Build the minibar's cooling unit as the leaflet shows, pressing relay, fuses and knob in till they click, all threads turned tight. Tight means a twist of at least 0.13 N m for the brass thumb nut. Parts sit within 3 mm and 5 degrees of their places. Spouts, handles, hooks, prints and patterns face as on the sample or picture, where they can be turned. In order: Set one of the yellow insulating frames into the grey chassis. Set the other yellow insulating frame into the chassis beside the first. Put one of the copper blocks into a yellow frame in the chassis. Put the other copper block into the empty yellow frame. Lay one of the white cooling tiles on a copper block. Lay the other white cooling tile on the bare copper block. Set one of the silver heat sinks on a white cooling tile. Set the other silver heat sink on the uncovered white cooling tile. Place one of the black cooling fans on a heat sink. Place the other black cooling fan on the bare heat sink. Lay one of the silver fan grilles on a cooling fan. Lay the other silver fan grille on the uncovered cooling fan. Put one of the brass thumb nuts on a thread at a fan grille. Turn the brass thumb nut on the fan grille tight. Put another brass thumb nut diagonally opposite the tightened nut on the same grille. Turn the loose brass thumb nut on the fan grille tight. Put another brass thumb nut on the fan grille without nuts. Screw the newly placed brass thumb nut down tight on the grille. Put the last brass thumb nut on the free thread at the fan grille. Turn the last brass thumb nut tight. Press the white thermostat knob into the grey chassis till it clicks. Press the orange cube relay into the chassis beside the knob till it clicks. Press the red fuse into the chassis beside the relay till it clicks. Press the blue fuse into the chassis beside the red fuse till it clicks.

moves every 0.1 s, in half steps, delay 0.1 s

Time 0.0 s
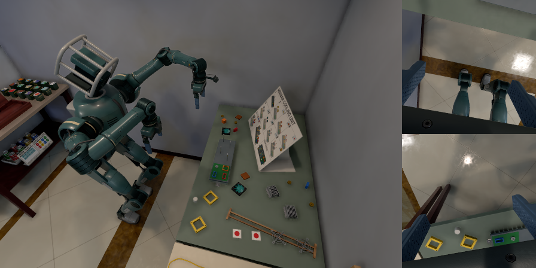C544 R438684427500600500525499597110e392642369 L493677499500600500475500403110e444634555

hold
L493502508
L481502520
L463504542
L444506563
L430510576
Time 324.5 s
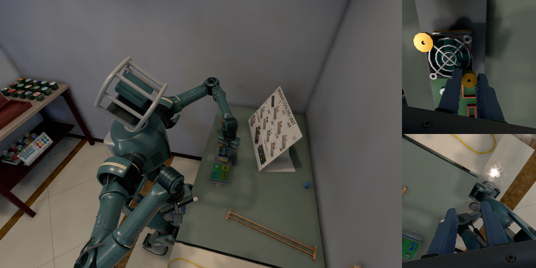C544 R472685338500600500411500454031e423661291 L530729447500600500586500449019e510664518

L500500500500538500500
L500500500500538500500
L500500500500538500500
L500500500500538500500
L500500500500538500500
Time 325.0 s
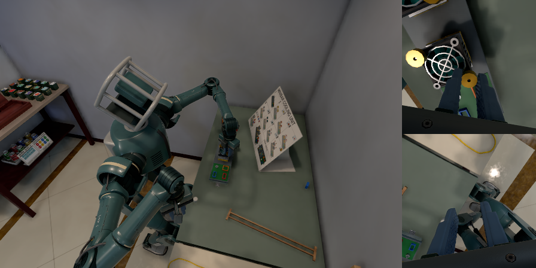C544 R472685338500600500411500454031e423660291 L530729447500600500565500424019e510664518

L500500500500542500500
L500500500500566500500e499494498
L500500500500594500500
L500500500500608500500
L500500500500604500500
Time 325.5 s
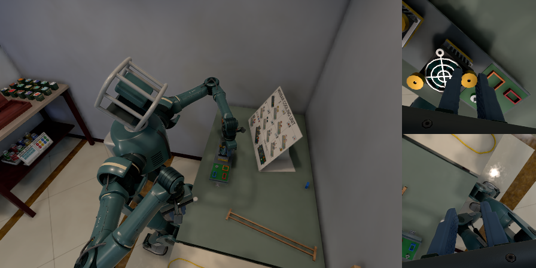C544 R472685338500600500411500454031e423661291 L530729447500600500516500401019e510664518

L500500500500582500500
L500500500500556500500
L500500500500540500500
L500500500500536500500e500494500
L500500500500538500500
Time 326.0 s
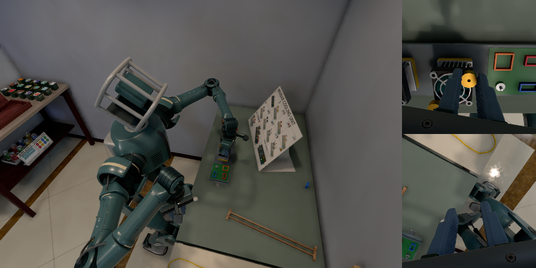C544 R472685338500600500411500454031e423661291 L530729447500600500452500412019e510666519

L500500500500542500500
L500500500500566500500
L500500500500580500510
L500500500500520500509
L500500500500446500500e499492498
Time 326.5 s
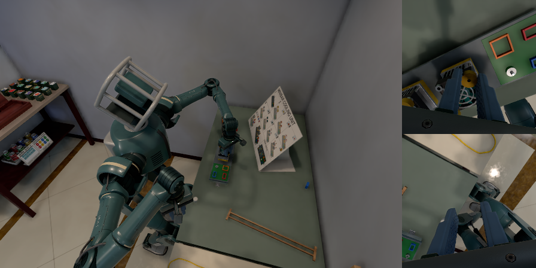C544 R472685338500600500411500454031e423660291 L530729447500600500416500446023e510666519

L500500500500428500500
L500500500500448500500
L500500500500460500500
L500500500500464500500
L500500500500464500500
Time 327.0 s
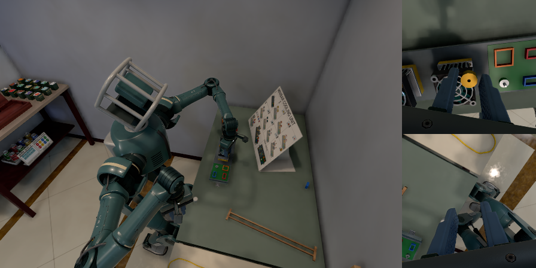C544 R472685338500600500411500454031e423661291 L530729447500600500447500415028e510665519

L500500500500460500500
L500500500500436500500
L500500500500408500500
L500500500500392500500e500492500
L500500500500390500500
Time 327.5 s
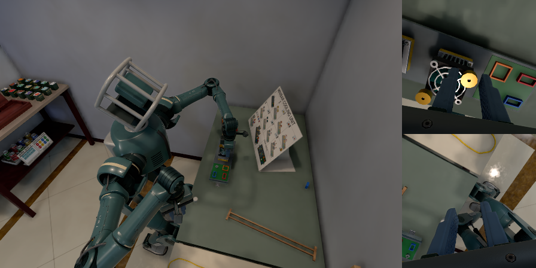C544 R472685338500600500411500454031e423661291 L530729447500600500498500400028e510665519

L500500500500390500500
L500502500500390500500
L500500500500390500500e498492501
L500500500500390500500
L500498500499390498500
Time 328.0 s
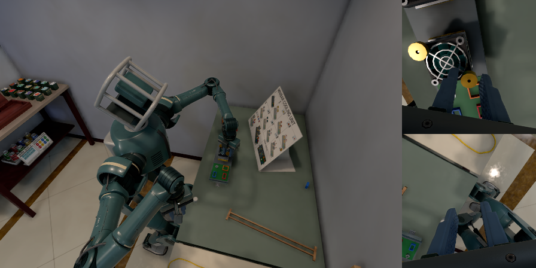C544 R472685338500600500411500454031e423661291 L530729447500600501583501444028e510664518

L500500500500390500500
L500500500500390500500e500494500
L500500500500390500500
L500500500500390500500
L500500500500390500500e498492501
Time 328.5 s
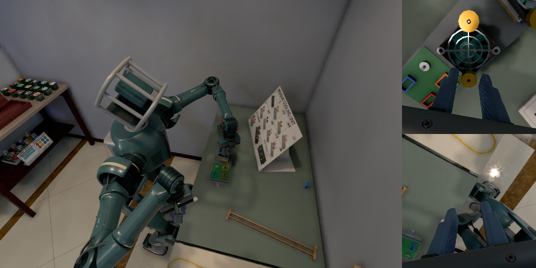C544 R472685338500600500411500454031e423660291 L530729447500600500592500540028e510662518

L500500500500390500500
L500500500500392500500
L500500500500390500500
L500500500500390500500
L500500500500390500500e499490498
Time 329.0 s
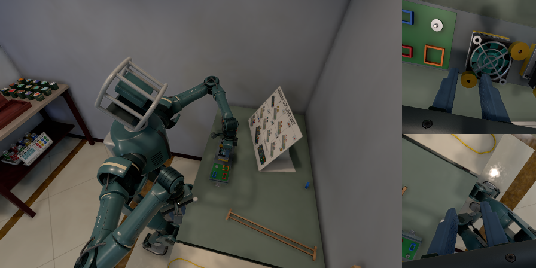C544 R472685338500600500411500454031e423661291 L530729447500600500516500599028e510662518

L500500500500390500500
L500500500500390500500
L498500501500390500500
L500500500500392500500
L500500500500398500500e500490496
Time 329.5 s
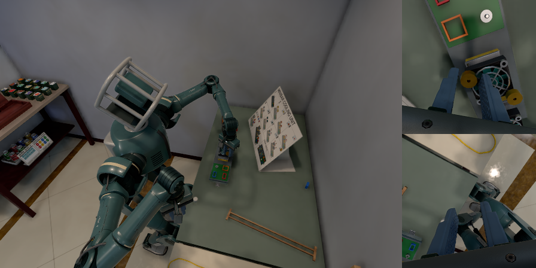C544 R472685338500600500411500454031e423661291 L530729447500600500425500566028e509660518

L500500500500434500500
hold
hold
hold
L500500500500544500472
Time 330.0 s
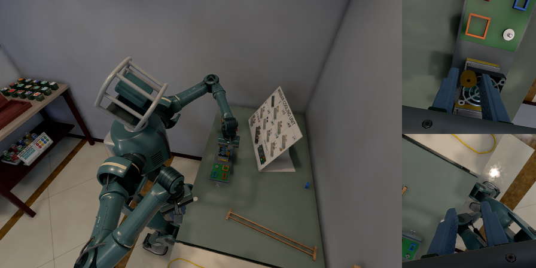C544 R472685338500600500411500454031e423661291 L530729447500600500403500523028e509659518

L500500500500588500500
L500500500500608500500
L500500500500610500500
L500500500502612499500e501498497
L500500500502606499500
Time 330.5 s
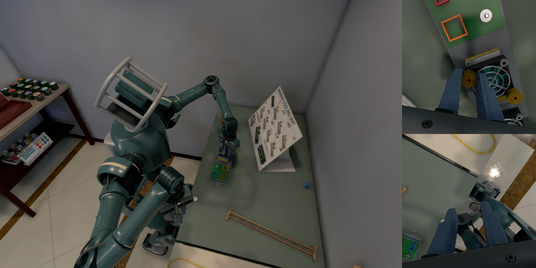C544 R472685338500600500411500454031e423661291 L530729447500600500441500581019e509661518

L500500500500582500500
L500500500500556500500
L500500500500542500500
L500500500500538500500
L500500500500538500500
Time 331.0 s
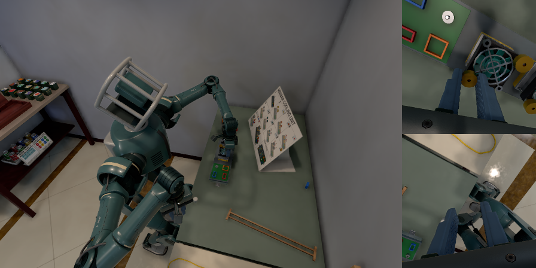C544 R472685338500600500411500454031e423661291 L530729447500600500503500600019e510661518

L500500500500536500500
L500500500500536500500
L500500500500538500500
L500500500500538500500
L500500500500536500500
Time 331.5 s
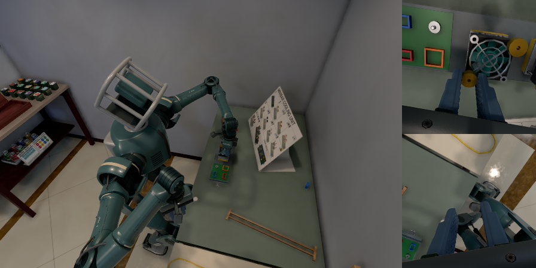C544 R472685338500600500411500454031e423661291 L530729447500600500536500593019e510662518

L500500500500536500500e500496500
L500500500500542500500
L500500500500568500500
L500500500500594500500
L500500500500608500500e500502500
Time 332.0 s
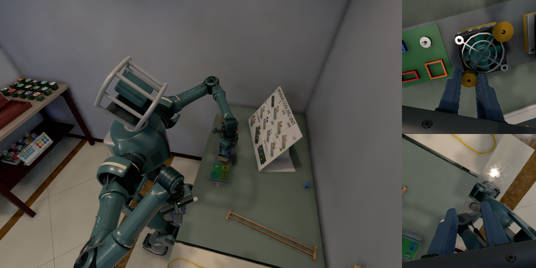C544 R472685338500600500411500454031e423660291 L530729447500600500571500571019e510662518

L500500500500610500500
L500500500500610500500
L500500500500606500500
L500500500500582500500e500500500
L500500500500556500500
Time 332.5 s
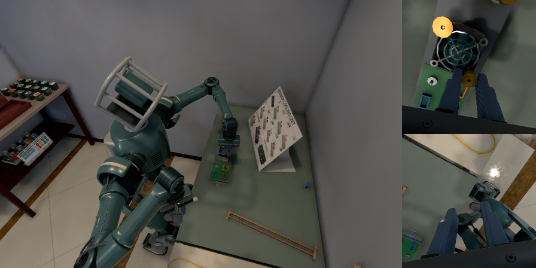C544 R472685338500600500411500454031e423660291 L530729447500600500598500481019e510664519

L500500500500542500500
L500500500500538500500
L500500500500536500500
L500500500500542500500
L500500500500566500500
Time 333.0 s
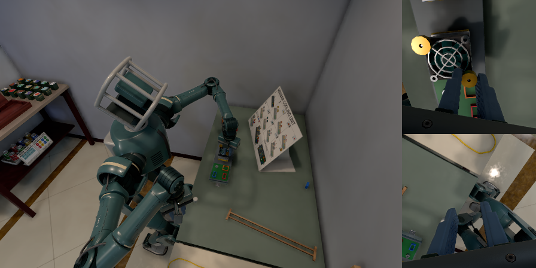C544 R472685338500600500411500454031e423660291 L530729447500600500583500444019e510664518

L500500500500594500500e500500500
L500500500500608500500
L500500500500606500500
L500500500500582500500
L500500500500556500500e500498500
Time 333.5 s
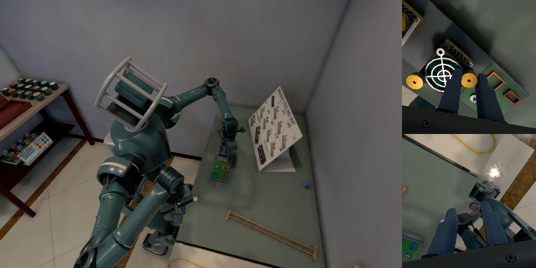C544 R472685338500600500411500454031e423661291 L530729447500600500518500402019e510665519

L500500500500540500500
L500500500500538500500
L500500500500538500500
L500500500500542500500
L500500500500566500500
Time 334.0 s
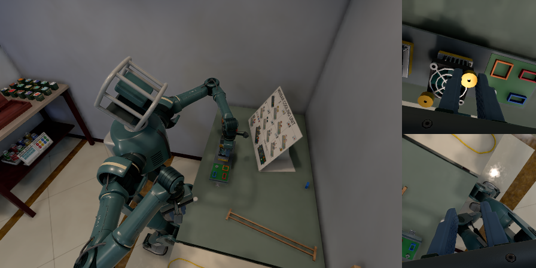C544 R472685338500600500411500454031e423660291 L530729447500600500477500403019e510665519

L500500500500594500500e500498500
L500500500500610500500
L500500500500596500510
L500500500500522500509
L500500500500446500500
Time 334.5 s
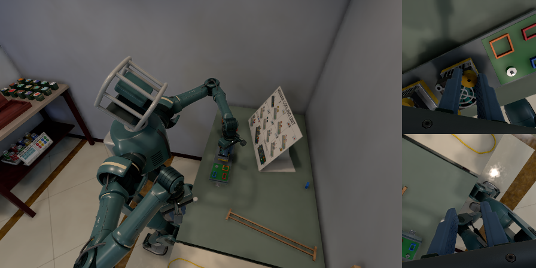C544 R472685338500600500411500454031e423660291 L530729447500600500416500446023e510665519

L500500500500430500500e499492498
L500500500500448500500
L500500500500460500500
L500500500500464500500
L500500500500464500500
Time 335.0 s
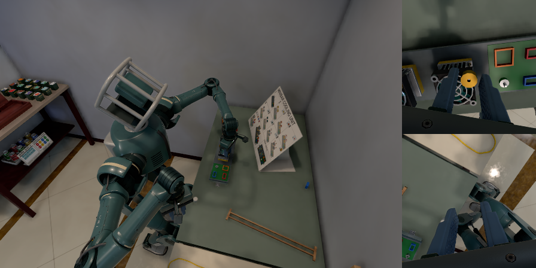C544 R472685338500600500411500454031e423661291 L530729447500600500447500415028e510665518

L500500500500460500500
L500500500500434500500
L500500500500408500500
L500500500500394500500e500494500
L500500500500390500500
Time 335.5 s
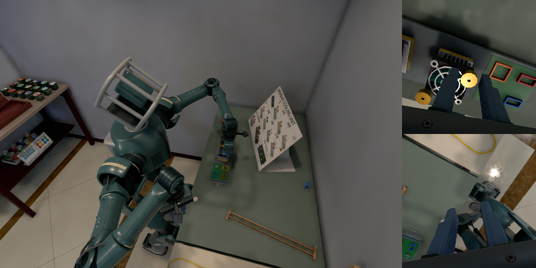C544 R472685338500600500411500454031e423661291 L530729447500600500498500400028e510665518

L500500500499390498500
L500502500500390500500e498494501
L500500500500390500500
L500500500500390500500
L500500500500390500500
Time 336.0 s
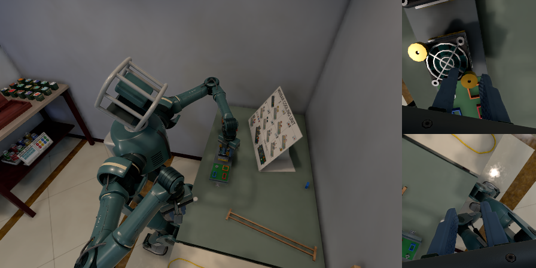C544 R472685338500600500411500454031e423661291 L530729447500600500583500444028e510663518

L500500500500390500500e500494500
L500500500500390500500
L500500500500392500500
L500500500500390500500
L500500500500390500500e499490498
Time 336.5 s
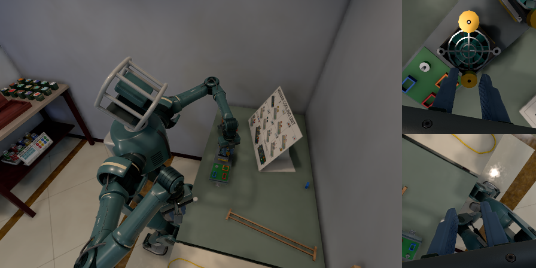C544 R472685338500600500411500454031e423661291 L530729447500600500592500540028e510663518

L500500500500390500500
L500500500500390500500
L500500500500390500500
L500500500500390500500
L500500500500390500500e499492498
